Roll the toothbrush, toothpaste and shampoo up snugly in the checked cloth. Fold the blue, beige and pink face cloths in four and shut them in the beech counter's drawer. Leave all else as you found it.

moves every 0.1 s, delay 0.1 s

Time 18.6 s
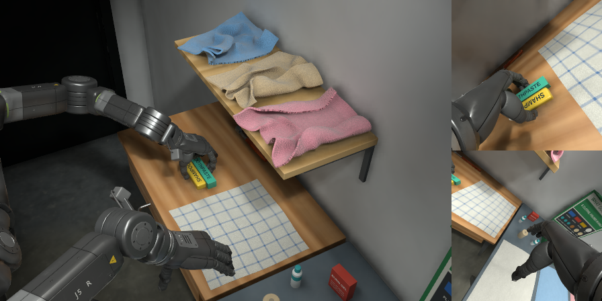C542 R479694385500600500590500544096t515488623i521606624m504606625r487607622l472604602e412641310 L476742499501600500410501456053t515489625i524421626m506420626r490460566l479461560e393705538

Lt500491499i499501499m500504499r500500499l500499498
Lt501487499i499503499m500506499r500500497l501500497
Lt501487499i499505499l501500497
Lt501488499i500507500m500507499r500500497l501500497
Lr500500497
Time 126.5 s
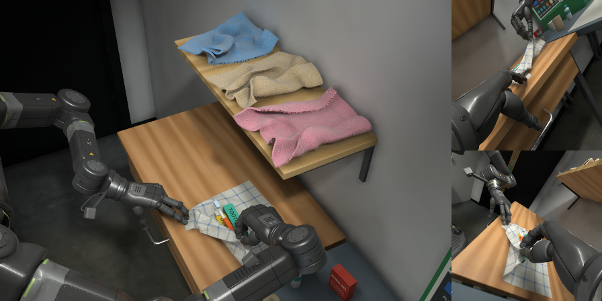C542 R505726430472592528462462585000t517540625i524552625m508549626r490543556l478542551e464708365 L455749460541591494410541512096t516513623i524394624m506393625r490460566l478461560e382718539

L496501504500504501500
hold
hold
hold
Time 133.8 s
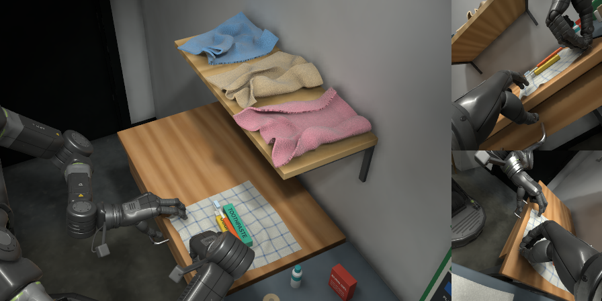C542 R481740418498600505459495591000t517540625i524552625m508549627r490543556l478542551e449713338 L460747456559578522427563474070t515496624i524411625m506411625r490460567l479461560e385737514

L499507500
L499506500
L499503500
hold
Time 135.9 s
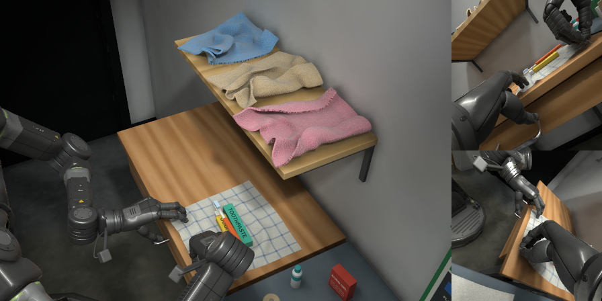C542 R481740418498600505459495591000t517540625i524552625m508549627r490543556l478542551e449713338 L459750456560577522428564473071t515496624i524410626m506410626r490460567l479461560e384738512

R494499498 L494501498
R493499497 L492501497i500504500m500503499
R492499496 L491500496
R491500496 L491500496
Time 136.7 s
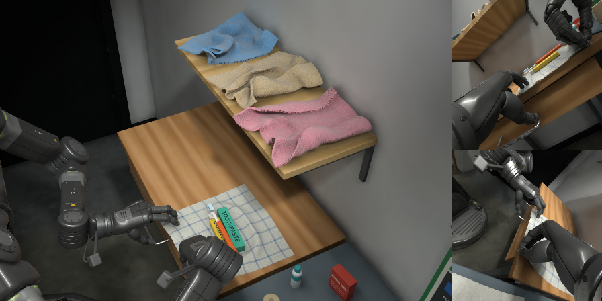C542 R476740415498600505459495591000t517540625i524552625m508549627r490543556l478542551e445712333 L454750453560577522428564473071t515496624i524410625m506411625r490460567l479461560e382740511

R491500496 L491500496
R492500497 L492500497
R494499498 L493501498i499504500
R495499499 L495501499m500502500e492506495
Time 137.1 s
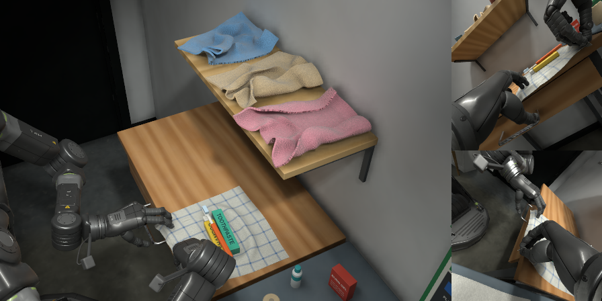C542 R472741414498600505459495591000t517540625i524552625m508549627r490543556l478542551e443711330 L451750451560577522428564473070t515496624i524411625m506411625r490460567l479461560e381741510

R497499499 L496501499e491508494
Le494505496
R499499500
Li500504501
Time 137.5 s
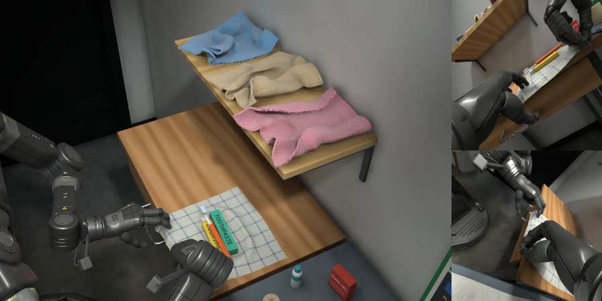C542 R471741413498600505459495591000t517540625i524552625m508549627r490543556l478542551e443711330 L450750451560577522428564473070t515496624i523411625m506411625r490460567l479461560e379743508

Lm501502501
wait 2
Lm500501500
L500501501
L500499501500500500500
L500497501501499499500i501503500
L502495501501498497500
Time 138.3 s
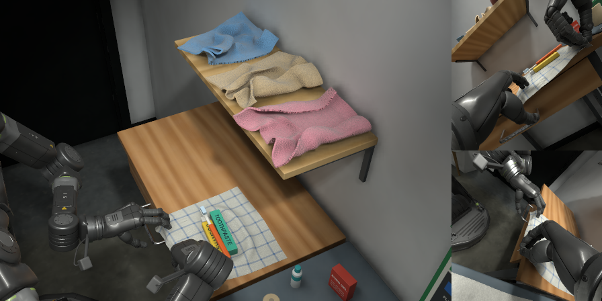C542 R471741413498600505459495591000t517540625i524552625m508549627r490543556l478542551e443711329 L450750451560577523428564473070t515496624i523412626m507411626r490460567l479461560e379743508

L503494501501498496500m500499500
L504495501501499497500i500498500
L506496502501499497500i499497500
L509498504501499497500
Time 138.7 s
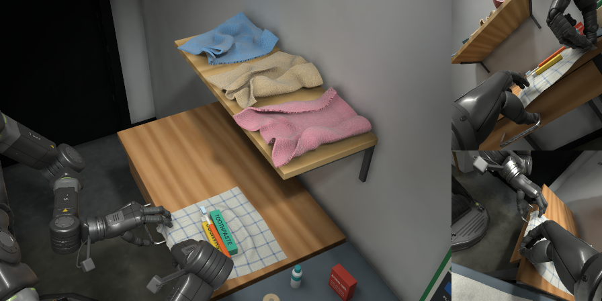C542 R471741413498600505459495591000t517540625i524552625m508549627r490543556l478542551e443711329 L452748451563573525432568473069t515496624i524413626m507411626r490460567l479461560e380743507

L511499506
L513498507500500498500i500499500
L513499507
L511499506e506495503
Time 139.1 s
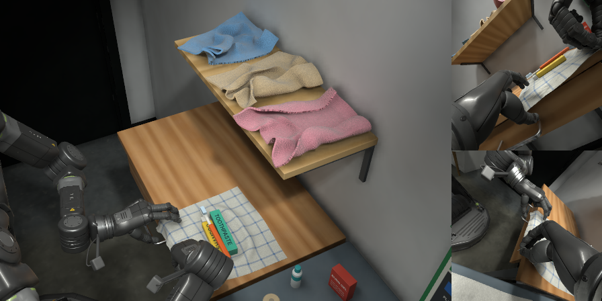C542 R472741413498600505459495591000t517540625i524552625m508549627r490543556l478542551e443711329 L457747454565571526434570473070t515496624i523411626m507411626r490460567l479461560e381742508

L507499505
L503499503
L500499501
hold
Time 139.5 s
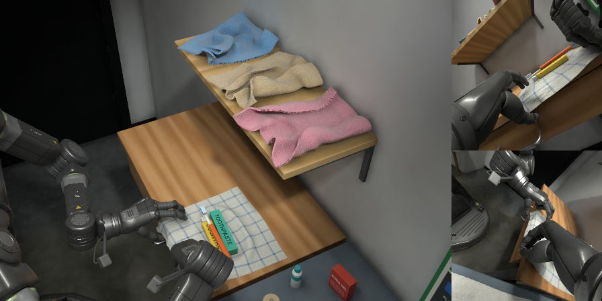C542 R472741413498600505459495591000t517540625i524552625m508549627r490543556l478542551e443711329 L460747455565571526434570473071t515496624i523411626m507411626r490460567l479461560e382741509

hold
L498498500t500497500i500501500m500503500
L497497499t500492500i500507500m500508500
L497497499t500488500i500511500m500512500
L497497499t500489500i500511500m500512500
L497497499501500500500t500489500i500511500m500513500
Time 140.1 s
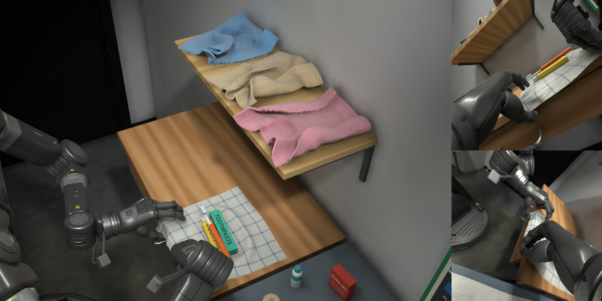C542 R472741413498600505459495591000t517540625i524552625m508549627r490543556l478542551e443711329 L460747455565571526434570473057t515489624i523417626m507418626r490460567l479461560e382741509

L497497499t500490500i500512500m500513500
L497497500t500491500i500513500m500512500
L497497500t500490500i500506500m500506500
L497497500t500503500i500506500m500504500
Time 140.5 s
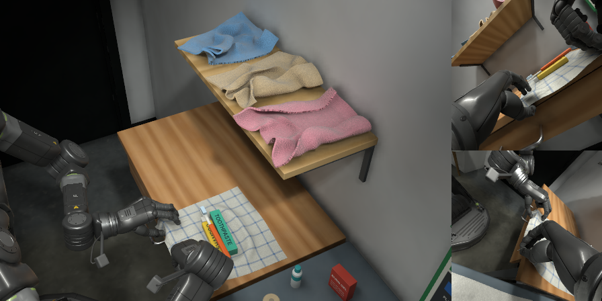C542 R472741413498600505459495591000t517540625i524552625m508549627r490543556l478542551e443711329 L459746454565571527434570474030t515478625i523432626m507434626r490460567l479461560e382741508

L497496499t500494498i500505498m499505498r500500499l500500499
L497496499t500492498i500506499m499506498r500500497l500500498
L497497499t501490498i500504499m500505498l501500497
L497497499500500499500t501493499i500503500m500503499r500500497
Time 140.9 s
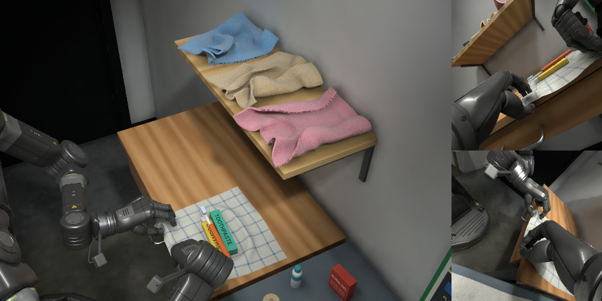C542 R472741413498600505459495591000t517540625i524552625m508549627r490543556l478542551e443711329 L458745454565571527434570473018t515472624i523439625m506440624r490460565l478461559e382741508

L497497500t500497500m500502500r500500497l501500497
L497497500t500498500l500499498
L497497499t500498500i500502500m500502500r500499498
L496497499t500497500i500503500m500503500l500499499
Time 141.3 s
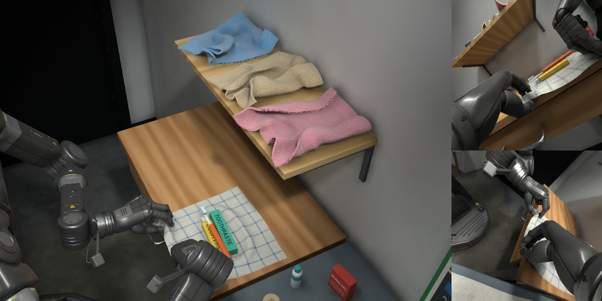C542 R471741413498600505459495591000t517540625i524552625m508549627r490543556l478542551e443711329 L457744454566570527435571473009t516467623i523442625m506444624r490460562l479461556e382741508

L496497499r500499498l500499498
Lr500499498
Lt499500500
Lt499501500
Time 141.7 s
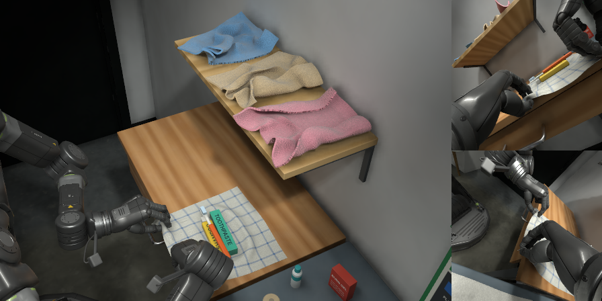C542 R471741413498600505459495591000t517540625i524552625m508549627r490543556l478542551e443711329 L456743453566570527435571474004t516464623i523444625m506446624r490459560l478459554e382742508

Lt500502501m500500501r500500501l500501501
Lt500501500m500501500r500501502l500501502
L500498501t501494498i499504499m500504499
Lt501485495i499508498m500508497r499500500l501500500
L500498501t501485495r500499498l501499498
L500498501t501488496i499506498m499506497
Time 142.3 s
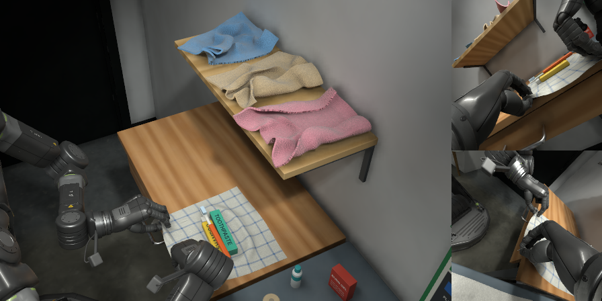C542 R472741413498600505459495591000t517540625i524552625m508549627r490543556l478542551e443711329 L456743453566570527435571474000t516460622i523448624m506450624r490459561l479460555e382741508

Lt501486495i498507497m499507496r500499497l500499498
Lm499508496l500499498
Lt501490496i499505498m500506497
Lt500495499i500503499m499504499
Lt500499500i500501500m499502500r500500501l500501501
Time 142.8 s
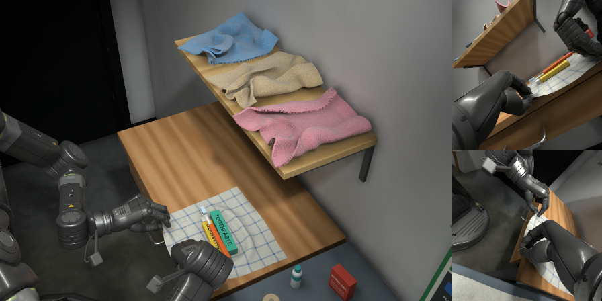C542 R471741413498600505459495591000t517540625i524552625m508549627r490543556l478542551e443711329 L456743453566570527435571474000t516459622i523448624m507450624r490458557l478458552e382741508

Lr500501502l500501503
Lt500497499i499503500m500503499r500501503
Lt500495498i499503499
Lt500494498i499504499m500504498
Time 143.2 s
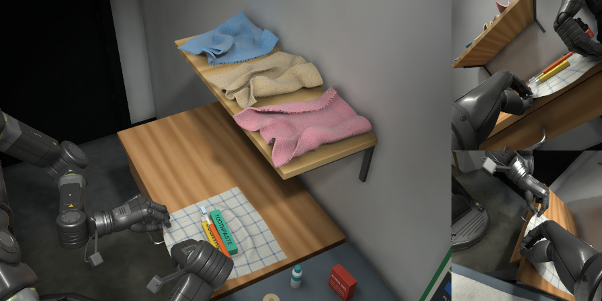C542 R471741413498600505459495591000t517540625i524552625m508549627r490543556l478542551e443711329 L456743453566570527435571474000t516461623i523449625m506450625r490459560l478460554e382741508

Lt500492498m500505498l501500500
Lt500491497i499505498r500499499l501500499
Lt501490497m499506497
Lt501488496i499506498m499507497r500499498
Lt501487495i499507497m499507496l500500499
R499498501 L499497501t501486495i498507497m500508496
R500496501501500501500 L500496501t501485494i498507497r500500499l500499499
R501493501502500501500 L501494501t501484494i498508497m499509495r500499498l500499499
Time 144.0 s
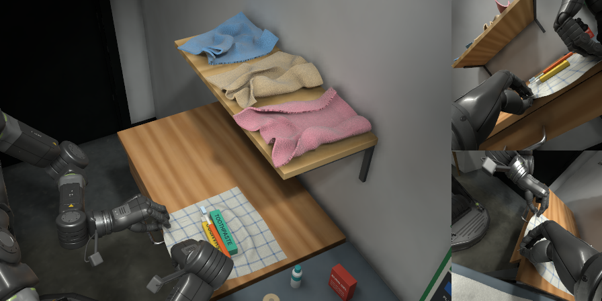C542 R472741413498600505459495591000t517540625i524552625m508549627r490543556l478542551e443711329 L456743453566570527435571474000t516460623i524450625m506451625r490458558l479459553e382741508

R501491501503500501500 L501492501t501482493l500499499
R502490501504499502500 L502489502499499501500i497509497m498510495l500500499e507496499
R504488502504499502500 L503487502499499502500i497509496l500500499e509495499
R506487503504500502500 L504487502499500502500r499500499
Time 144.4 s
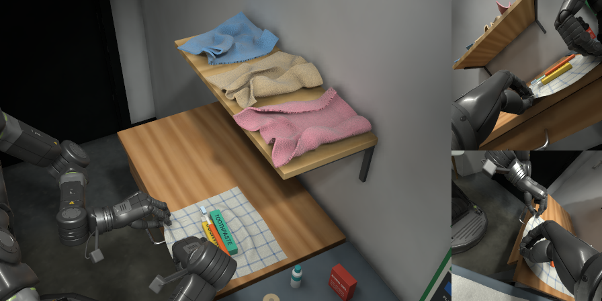C542 R472738413496599509459490591000t517540625i524552625m508549627r490543556l478542551e443711330 L457740454565571527434570473000t516460623i524450625m505451625r490457557l478458552e384740508

R506486503505500502500 L505487504499500502500t502481492
R507486504505500502500 L506486505499500502500
R507486504505500503500 L507486504499500503500
R509487504505500503500 L509486505498500504500
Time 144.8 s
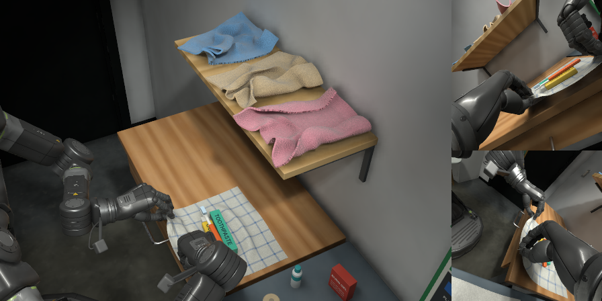C542 R475732415493598516459482589000t517540625i524552625m507549626r490543556l478542551e445711332 L460734455562574526432568472000t516460623i524451625m505452625r490457556l478458551e387738507

R510486505505500502500 L510485506498500505500
R511487506505500502500 L511487507498500505500e511491500
R511489506505500502500 L512488507497500506500e511490500
R512492506505500502500 L513490507497500507500
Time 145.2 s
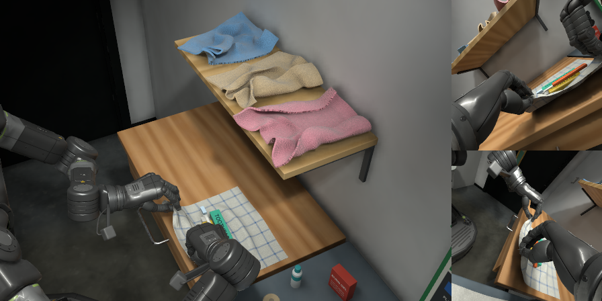C542 R480727417489596524460474588000t517540625i524552625m507549626r490543556l478542551e447712335 L464729457557579524427562470000t516460623i524450625m505452625r489457556l478458551e391735507

R513493506504500502500 L513491507496500508500
R513494507503500503500 L514493508496500509500
R514494508503499504500 L514494509496500510500m500510494
R514496508502499504500 L515494508496500510500
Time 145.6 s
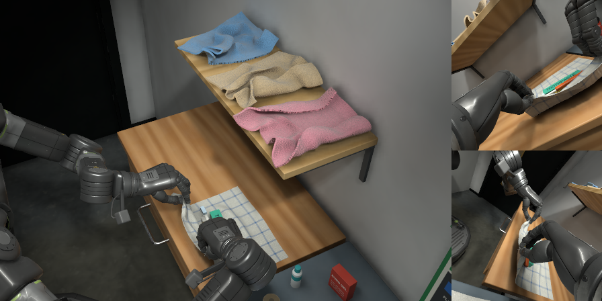C542 R486724420485594530461467586000t517540625i524552625m507549626r490543556l478542551e451713341 L470726460547586520421551467000t516460623i524450625m505452625r489457556l478458551e395732506

R514497508501499503500 L514495508495500511500
R513498507500499503500 L514497508495500511500e512488497
R512499507499498504500 L513499508495500511500e514484502
R512501508497498504500 L513501508495500512500e515481505
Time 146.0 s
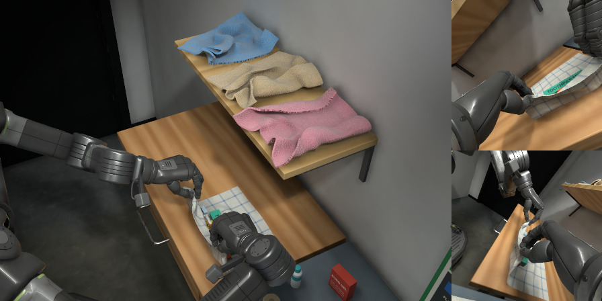C542 R492723423479592532462462584000t517540625i524552625m507549626r490543556l478542551e455713349 L476725463532594513413535464000t516460623i524450625m507451625r489457556l478458551e400728504

R512503508497498504500 L513501507495500512500e514479506
R511503506498498505500 L511501506495500510500e512481504
R508503504498498504500 L509501505496500509500e509485503
R505502503498499503500 L505502504497500507500e507489502
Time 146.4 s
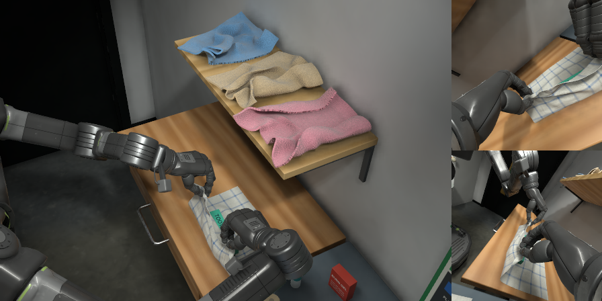C542 R497725426471592528462462584000t517540625i524552625m507549626r490543556l478542551e460710357 L482726466515599507409517462000t517460623i524450625m507451625r489457556l478458551e405720506

R503501503499499502500 L503500503498500504500e504491503
hold
hold
hold
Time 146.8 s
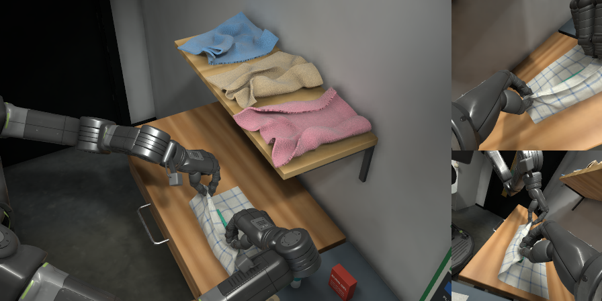C542 R499726427467591526462462584000t517540625i524552625m507549626r490543556l478542551e462709361 L483727467508600503408509462000t517460623i524450625m507451625r489457556l478458551e407716507

hold
hold
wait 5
R500499501499500500500 L500500501499500502500
R501500501499499501500 L501501501499500503500
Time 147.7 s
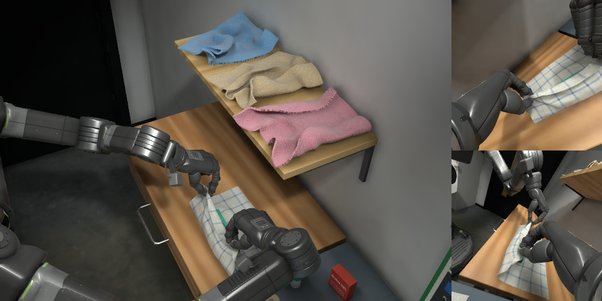C542 R499726427467591526462462584000t517540625i524552625m507549626r490543556l478542551e462709361 L483727467508600503408509462000t517460623i524450625m507451625r489457556l478458551e407716507

R503502503499499502500 L503502502498500504500e504493500
R505504503499499503500 L504503503497500506500
R506505504498498504500 L506505504496501509500e508485502
R507506505497498505500 L507506503495501511500e509481503
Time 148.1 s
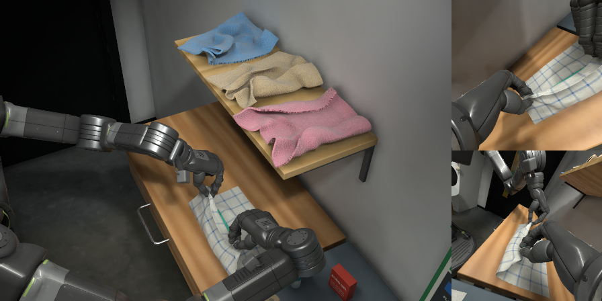C542 R501728427463590524462462584000t517540625i524552625m507549627r490543556l478542551e463708364 L485729467500600500408500462000t517460623i524450625m507451625r489457556l478458551e408714507

R507507505497498505500 L507507504495500511500e509480503
R506507504497497505500 L505508504495500511500e508482500
R506507504497497505500 L505508504496500511500e508482499
R505507504498498504500 L505508503496500510500e508482497
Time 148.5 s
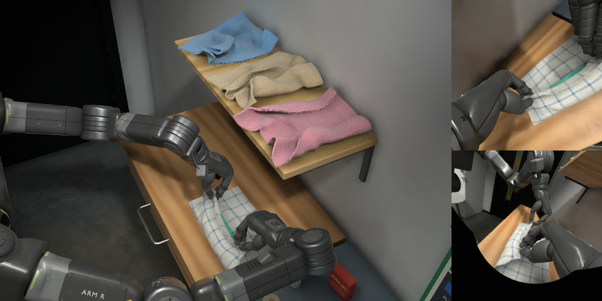C542 R504731429455587518462463584000t517540625i524552625m508549627r490543556l478542551e467704374 L487733469483598493409481463000t517459623i524450625m507451625r489457556l478458551e412706508

R504507503498498504500 L504508503496500509500e507486495
R501505503498498503500 L503506503497500507500e506489494
R497504504498498503500 L502504502497500505500e505491496
R498502501e502480525 L500502501498500503500e503493498
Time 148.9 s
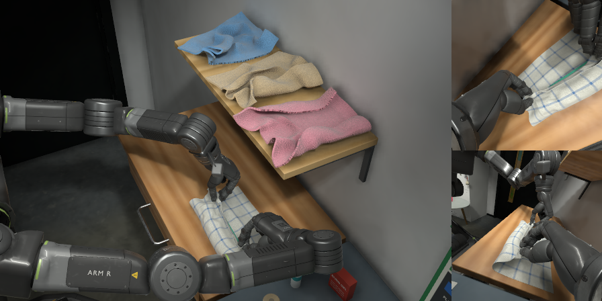C542 R506735430449585515462463584000t517540625i524552625m508549627r490543556l478542551e469696386 L489736470470595488412468464000t517459623i524450625m507451625r489457556l478458551e415700507

R499498499499500499500e501486514 L499500501e502496498
R499497498e500494504
hold
hold
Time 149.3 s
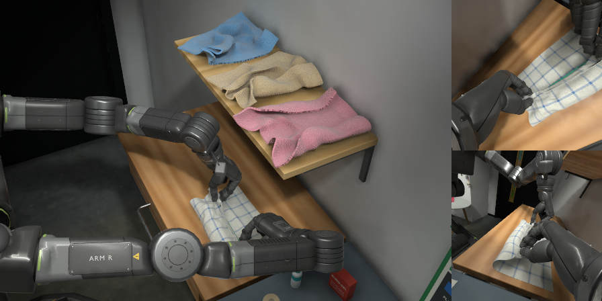C542 R507735430449585514461463585000t517540625i524552625m508549627r490543556l478542551e470690393 L489737470468594487413466465000t517459623i524450625m507451625r489457556l478458551e416698507

hold
hold
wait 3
Rt500520492i498493497m498489494r500500501e500504494
Rt499508496i499500499m499499497l501499503
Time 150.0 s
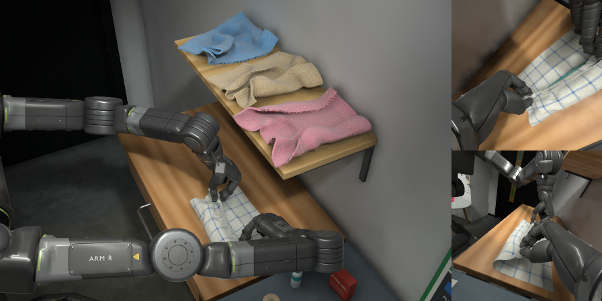C542 R507735430449585514461463585000t517540625i524552625m508549627r490543556l478542551e470690393 L489737470468594487413466464000t517459623i524450625m507451625r489457556l478458551e415698507

R496499500t498495499i499508500m498510499r500499505l501498507
Rt497490500i500510501m498514500r500498506l500498505
Rt497488501i500510501m499514500l500499503
Rt499492501i500505501m499507500r500500502l500500502
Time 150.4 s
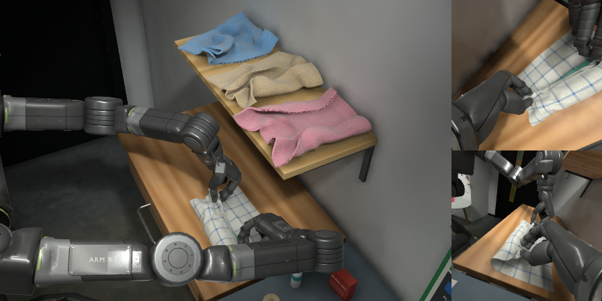C542 R507735430449585514461463585011t516535624i524561625m507560626r490541561l478539557e470691391 L489737470468594487413466464000t517459623i524450625m507451625r489457556l478458551e416698507

Rt500498500i500501500m500501499r500500502
Rr500500502
Rr500500502l501500501
Rr500500502
Rl501500501
Rr500499501
hold
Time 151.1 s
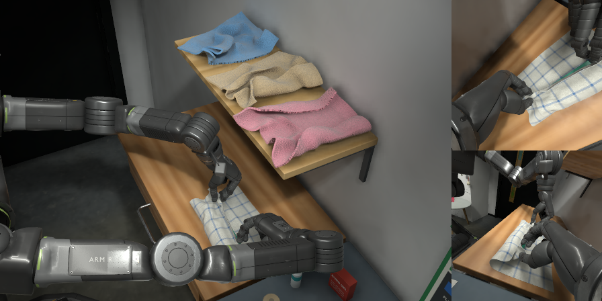C542 R507735430449585514461463585018t515530624i524563626m507563625r490541566l479539559e470691391 L489737470468594487413466464000t517459623i524450625m507451625r489457556l478458551e416698507

hold
R497496500501501499500
R498493500
R499490499502502497500
R499487501503503495500
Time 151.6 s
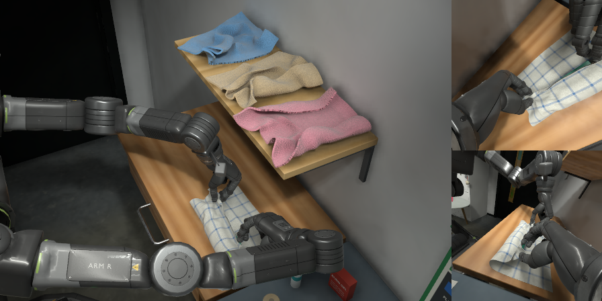C542 R507733430450586515462463585018t515530624i524563626m507563625r490540566l479539559e470693387 L489737470468594487413466464000t517459623i524450625m507451625r489457556l478458551e416699507

R499485497504504493500
R499483496504504492500
R497483493504504492500
R496483491504504492500
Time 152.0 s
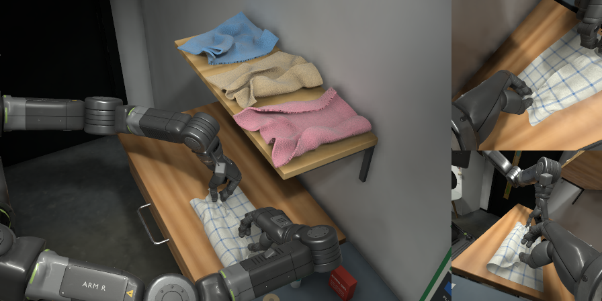C542 R508728429461589522462463585018t515530624i524563626m507563625r490540566l479539559e469697373 L489737470468594487413466464000t517459623i524450625m507451625r489457556l478458551e416698507

R495485488504504492500
R494486487504504491500
R491486487503504491500
R489486487502503492500
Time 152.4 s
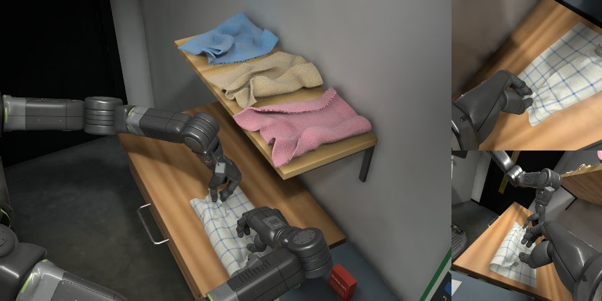C542 R506722424474592529462463585018t515530624i524563626m507563625r490540566l479539559e465700359 L489737470468594487413466464000t517459623i524450625m507451625r489457556l478458551e416698507

R488489488500502493500
R489491489499502493500
R491493492499501495500
R494496495499501497500
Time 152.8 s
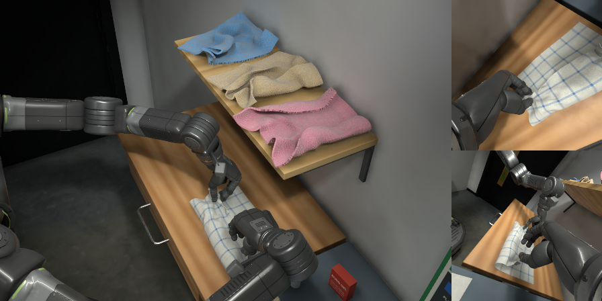C542 R503718419486595529462467586018t515530624i524563626m507563625r490540566l479539559e460700347 L489737470468594487413466464000t517459623i524450625m507451625r489457556l478458551e415698507

R496497498
R498498499
hold
hold
hold
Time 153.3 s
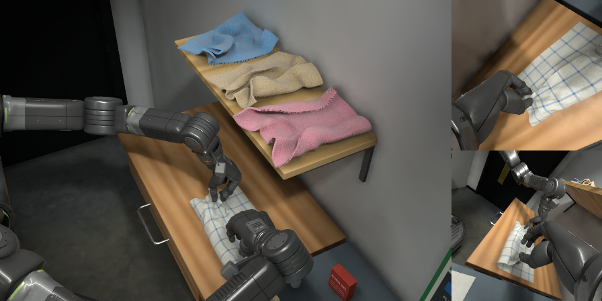C542 R502717418487595529462469587018t515530624i524563626m507563625r490540566l479539559e459699344 L489737470468594487413466464000t517459623i524450625m507451625r489457556l478458551e415698507

hold
R499499501
R500499501
R500499500
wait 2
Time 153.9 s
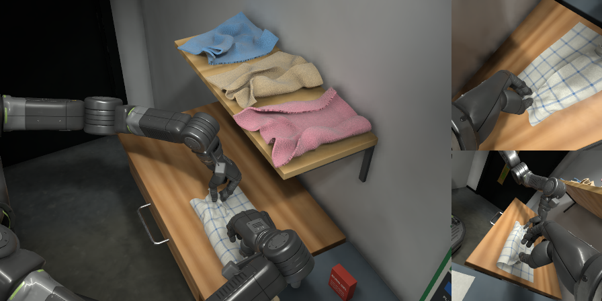C542 R502717418487595529462468587018t515530624i524563626m507563625r490540566l479539559e459699345 L489737470468594487413466464000t517459623i524450625m507451625r489457556l478458551e416698507

hold
Lt501484494i497507497m498508495
Lt499495498i499499499m499499498r500501504l501501503
Lt499507500i500489500m500488499r501502508l501503505
Lt499512501i500487500m501485500r500501506l500502504
Lt499514502i500487500m500486501
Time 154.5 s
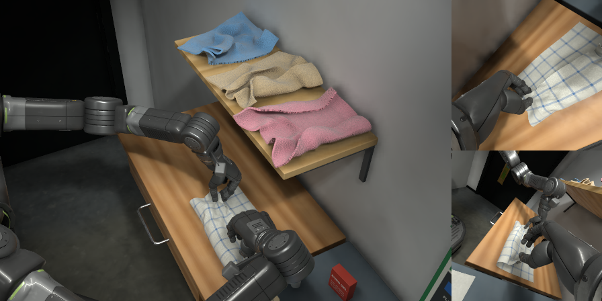C542 R502717418487595529462468587018t515530624i524563626m507563625r490540566l479539559e459699345 L489737470468594487413466464000t516459623i524446625m506448624r490459560l478460554e415698507

Lt499508502i500494501m500493501r500500502l501500502
Lt500502500m500499500r500500502l501500502
Li500501500r500500502
Lt500499500r500500502l500500502
